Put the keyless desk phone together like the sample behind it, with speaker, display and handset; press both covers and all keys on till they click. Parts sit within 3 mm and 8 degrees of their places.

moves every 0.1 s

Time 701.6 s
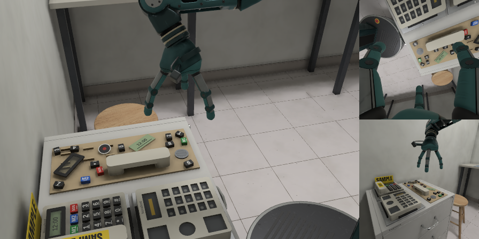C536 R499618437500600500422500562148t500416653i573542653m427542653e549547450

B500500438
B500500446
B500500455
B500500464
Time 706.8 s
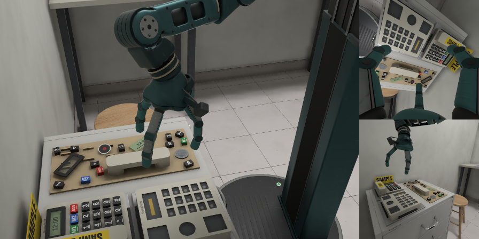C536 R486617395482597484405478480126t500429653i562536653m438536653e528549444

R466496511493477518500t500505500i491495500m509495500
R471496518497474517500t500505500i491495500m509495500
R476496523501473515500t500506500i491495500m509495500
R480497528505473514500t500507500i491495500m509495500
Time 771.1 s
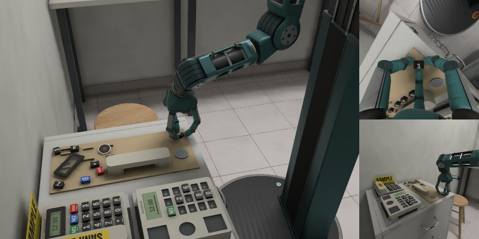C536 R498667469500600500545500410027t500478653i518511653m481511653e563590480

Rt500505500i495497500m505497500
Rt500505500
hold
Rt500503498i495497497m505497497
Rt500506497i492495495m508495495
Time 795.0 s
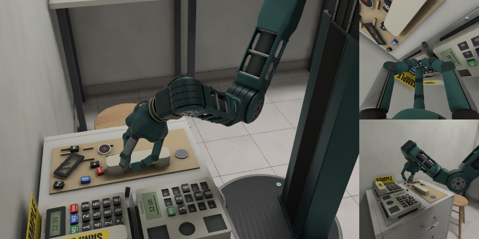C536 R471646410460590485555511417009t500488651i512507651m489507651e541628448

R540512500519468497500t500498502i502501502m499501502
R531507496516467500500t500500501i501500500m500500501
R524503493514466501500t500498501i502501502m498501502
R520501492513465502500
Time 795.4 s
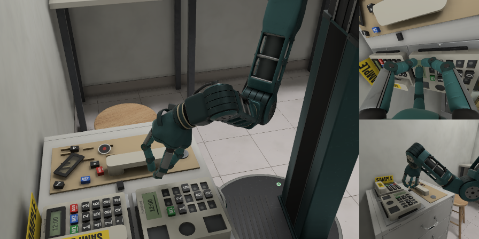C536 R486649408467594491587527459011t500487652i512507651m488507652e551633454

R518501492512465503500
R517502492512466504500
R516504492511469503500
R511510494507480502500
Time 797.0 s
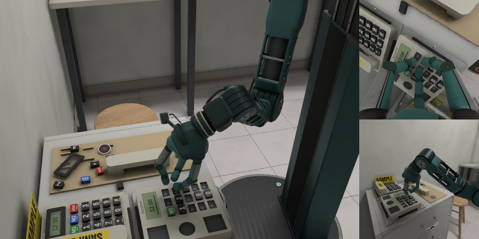C536 R493652404469595492593532519015t500484653i514508653m487508653e557637462

R469492508499510491500
R454498513499515487500
R446499516500518485500
R445501516501519485500
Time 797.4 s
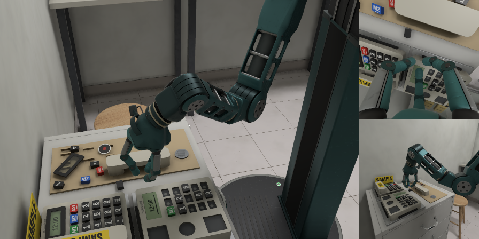C536 R476651409484599496599516499019t500482653i515509653m484509653e542631453

R450507514502518487500
R459514512502515489500
R476517508501509494500
R491516503
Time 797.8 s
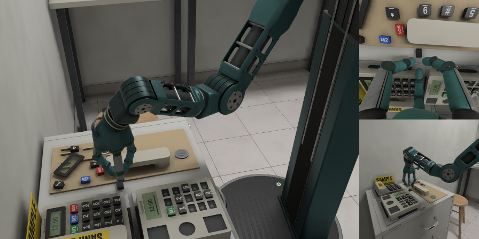C536 R459658415501600500597499478019t500482653i515509653m484509653e526621449

R499510500500501501500
hold
hold
hold
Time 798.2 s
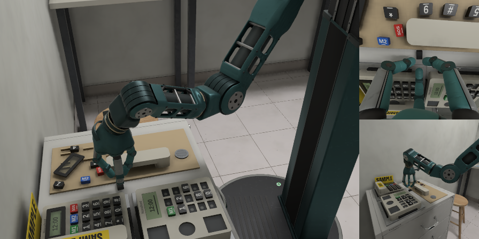C536 R459659415500600500597500477019t500482653i515509653m484509653e526621450

R500501500
R500503500
R501505500
R501505500500499500500
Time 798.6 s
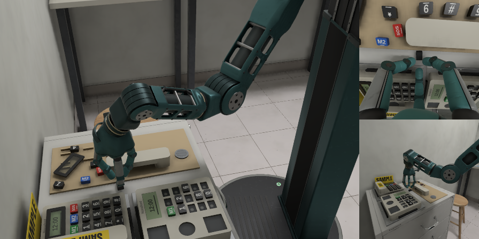C536 R459661415500600500597500477019t500482653i515509653m484509653e527622450

R500505500
R500506500
R501506500
R501505500
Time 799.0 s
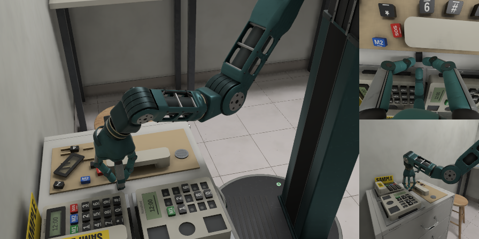C536 R459663415500600500598500478019t500482653i515509653m484509653e527622450

R500505500
R500506500
R500506500
R500505500
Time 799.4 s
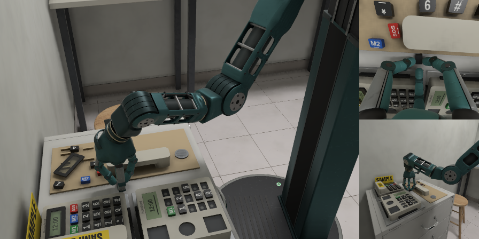C536 R459666415500600500598500478019t500482653i515509653m484509653e528623450

R500503500500499500500
R500502500
hold
hold
Rt500501500i499499500m502499500
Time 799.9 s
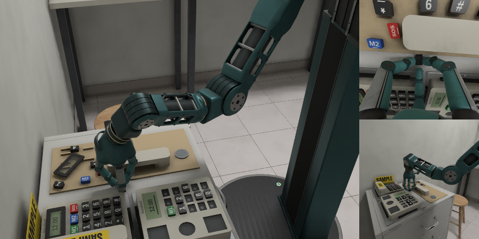C536 R459667415500600500598500479019t500482653i515509653m484509653e528623451

R500499500t500506500i495497500m505497500
R500499500501501500500
Rt500506499i495497499m505497499
R500500500500500500500t500503498i495497497m505497497
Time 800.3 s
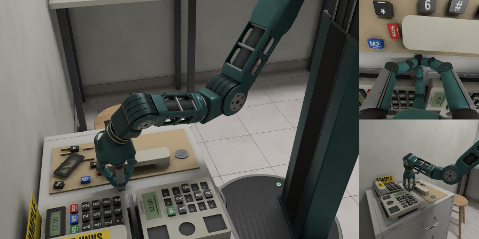C536 R459666415500600500598500478009t500488653i511507653m489506653e528623450

Rt500505497i492495495m508496495
Rt500506497i491495495m507496496
R500498500
R500491500m502499499
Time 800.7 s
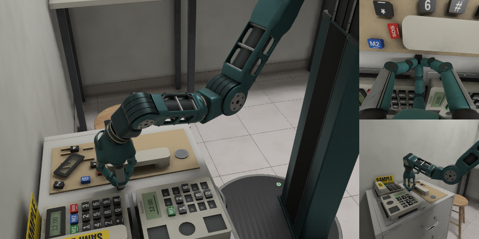C536 R460666415500600500598500478003t500487652i511506653m496502649e528623450

R500481502
R500470513500503500500
R501464527500507500500
R502474542500511500500
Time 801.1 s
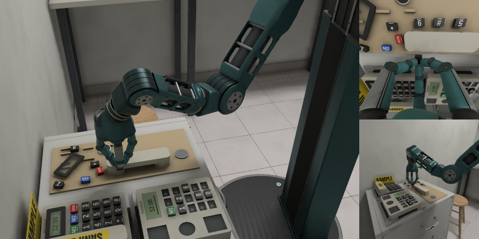C536 R460654421500600500596500473003t500487653i511506653m496502648e526622452

R502489554500513499500
R502497560501514499500
R502502559501515500500
R503516550501513500500
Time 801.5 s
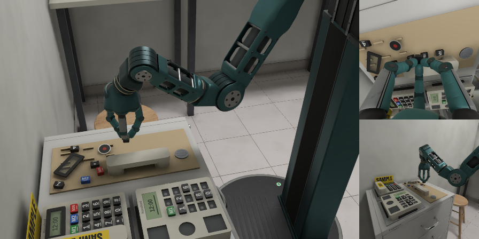C536 R461652448499600500587500451003t500487653i511506653m496502648e528627462

R502528539500509499500
R501528521500505500500
R500522507
R500512500501500500500
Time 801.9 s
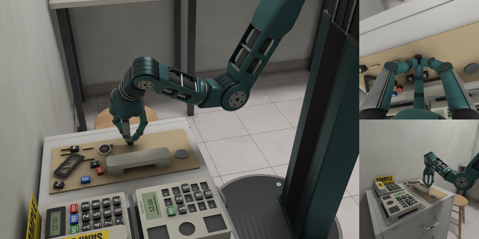C536 R462663456500600500584500446003t500487653i511506653m496502648e533631469

hold
R500500499
R500500500
hold
R500502500
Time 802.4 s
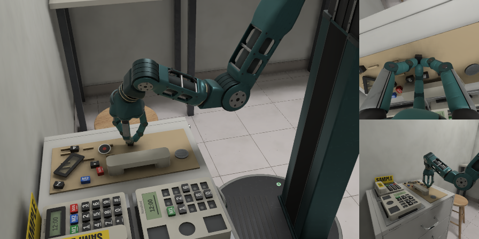C536 R462664456500600500584500446003t500487653i511506653m496502648e534631468

R500504500
Rt500503498i495497497m497502501
Rt500498499i501501499m491505503
Rt500495500i505503500m488507504
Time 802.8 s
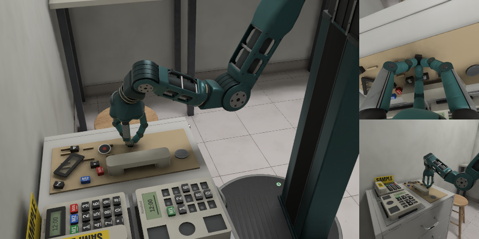C536 R462665456500600500584500446008t500486652i511506652m491505650e534632469

Rt500494500i506504500
Rt500496501
hold
hold
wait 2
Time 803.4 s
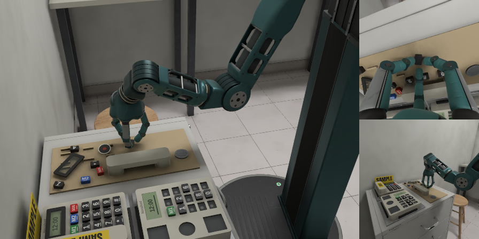C536 R462665456500600500584500446021t500481653i517510652m484509652e534632469

R500495500t500495499i504503500m495503500
R500488500t500491499i508505500m491505500
R500480501t500492500
R500477502
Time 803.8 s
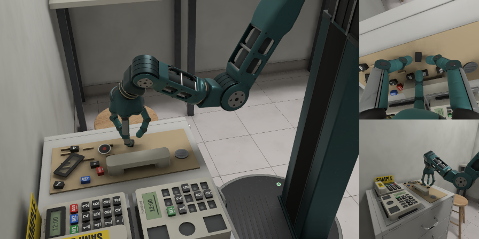C536 R462660456500600500584500446036t500473652i523513652m477513652e532631468

R500482504
R500490505
R500496503
hold
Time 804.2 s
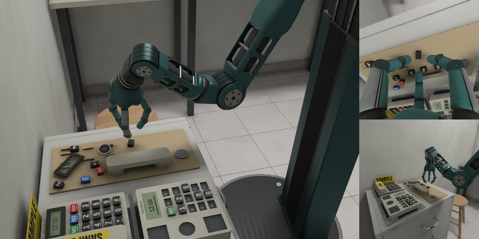C536 R462654458500600500584500446040t500472653i525514652m475514652e530630468

hold
R498499500500496500500t500501500m501499500
R497499500500491500500t500504498i495497498m505497498
R495499501500485500500t500502500i499499500m502499500
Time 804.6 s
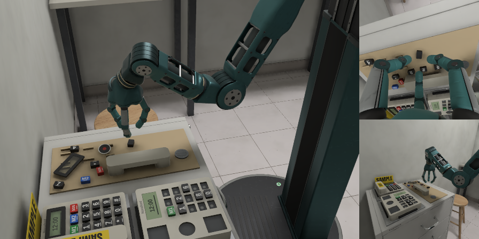C536 R462654458500600500586500450039t500472652i525514652m476514652e530630468

R494501501500478500500t500501500i499499500m502499500
R493504501500475500500t500504499i496498499m505497498
R493509501499477500500t500501500i500500501m501500500
R496513500499485500500t500503499i496498499m504498499
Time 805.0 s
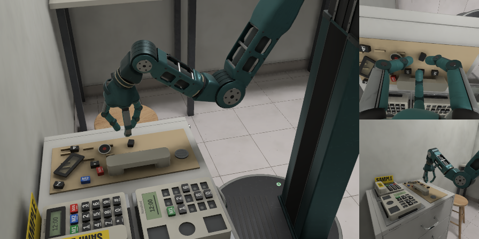C536 R458656458500600500599500484030t500476651i521512651m481511651e531631471

R498513500500493500500t500498501i501501501m497502501
R500508500
Rm497502501
R500500500
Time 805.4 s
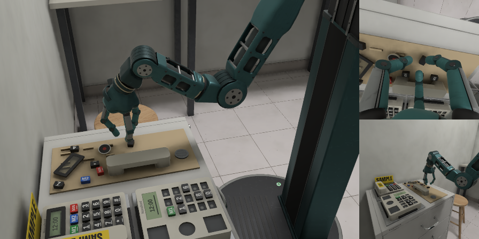C536 R458660458500600500600500490034t500475652i522512652m478513652e532631472

hold
hold
R500502500
R500505500
R500506500
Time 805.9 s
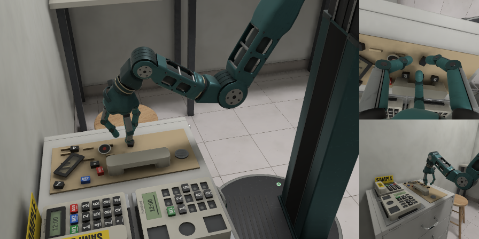C536 R458661458500600500600500490034t500475652i522513652m478513652e533632472

R500506500
R500506500
R500506500
R500505500
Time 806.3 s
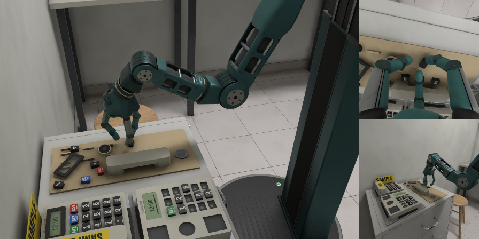C536 R458663458500600500600500490034t500475652i522513652m478513652e534632473

R500505500
R500506500
R500506500
R500505500
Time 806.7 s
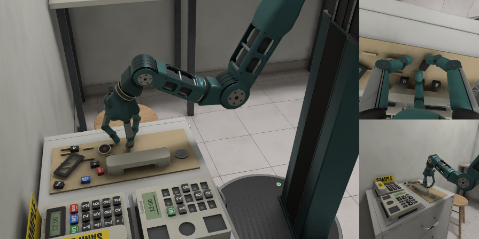C536 R458666458500600500600500490034t500475652i522513652m478513652e534632473

R500503500
hold
hold
Rt500504500i497498500m503498500
Rt500505500i496498500
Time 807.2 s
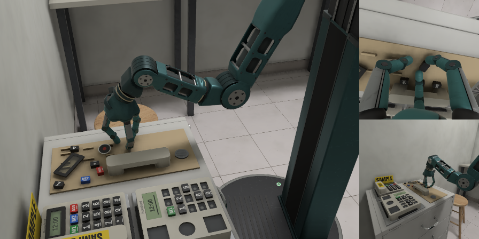C536 R458667458500600500600500490030t500477652i520512652m479512652e535633473

Rt500505500i496498500m504498500
Rt500504500i496498500m504498500
Rt500501499i498499499m502499499
Rt500503498i494496497m506497497
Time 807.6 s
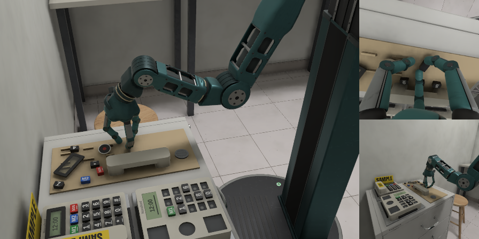C536 R458666458500600500600500490025t500481652i519511653m481511653e535633473

Rt500504498i492495496m508496496
hold
hold
hold
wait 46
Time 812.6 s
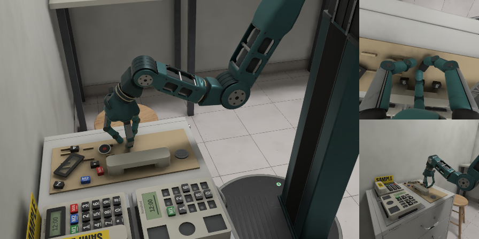C536 R458667458500600500600500490021t500485650i518510652m482511652e535633473

R500493500
R502485500500501502500
R508479500503502511500
R515479501506503520500
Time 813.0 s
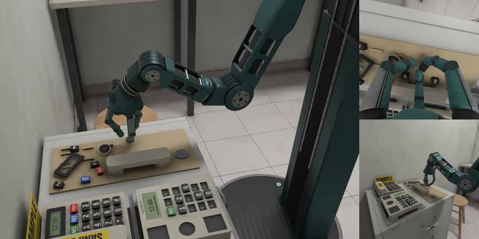C536 R460660458489599504599511488021t500485650i518510652m482511652e537634473

R521486503507504525500
R523495504507505528500
R523500504507505530500
R522501504506505530500
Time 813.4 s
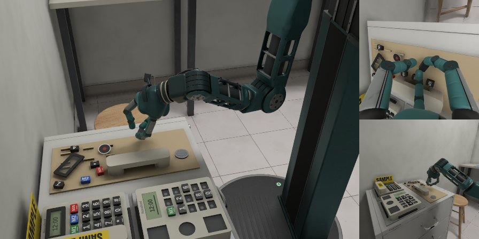C536 R468657460450585517584552485021t500485650i518510652m482511652e562640478

R521502503506504528500
R520503502505503527500
R519504502505502527500
R519504503505502528500
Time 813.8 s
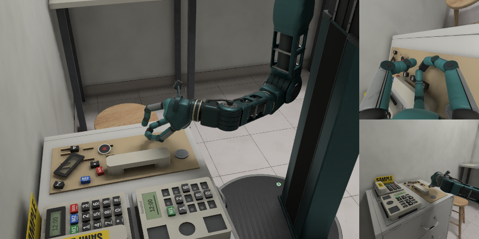C536 R477657462421556526555583488021t500485650i518510652m482511652e577640490

R518505503504502528500
R517508502504502526500
R510512501502501517500
R503514500501500507500
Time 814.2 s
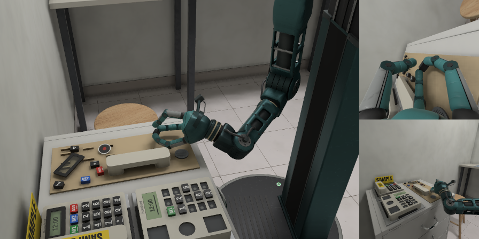C536 R482661462409528529526596491021t500485650i518510652m482511652e578639493

R500509500
hold
hold
hold
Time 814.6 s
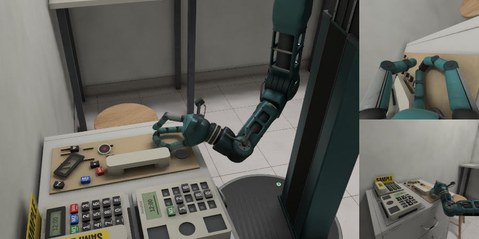C536 R482662462409527530526596492021t500485650i518510652m482511652e577639493

hold
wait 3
R500502500
R500504500
Rt500497501i496498498m504498498
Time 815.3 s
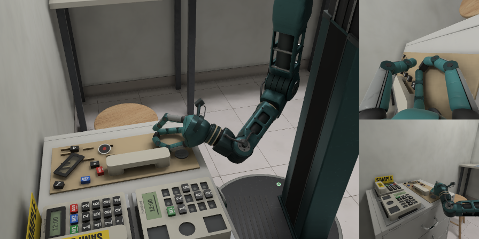C536 R482663462409528530526596492021t500485650i518510652m482511652e577639492

Rt500492502i501501500m499500500
Rt500490502i505503500m496502500
Rt500492501i505503500m496502500
Rm496502500
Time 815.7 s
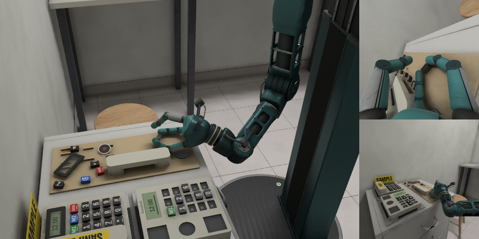C536 R482663462409528530526596492034t500474652i522513652m478513652e577639492

Rm498501500
hold
hold
hold
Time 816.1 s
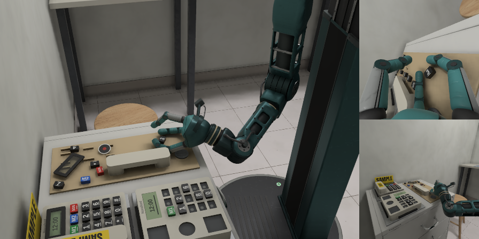C536 R482663462409528530526596492037t500474652i523513652m477513652e577639492

R500492500t500498500i501501500m499501500
R500484501499500498500
R499481502496500488500
R498482501493500477500
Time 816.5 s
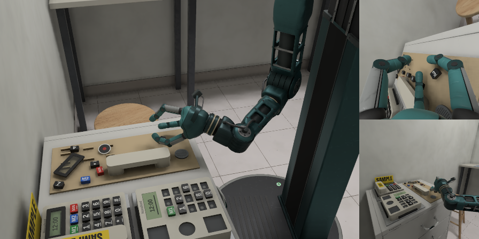C536 R482657463413541529538591487040t500472652i524514652m476514652e579639495

R497486501491500471500
R497491500491500470500
R496494500491500469500
R496497500491500469500
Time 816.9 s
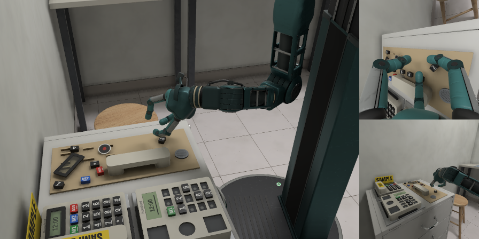C536 R481654463441578520574562475040t500472652i524514652m476514652e577640490

R496498500491499469500
R496499500491499468500
R496499500491499469500
R497499500492499472500
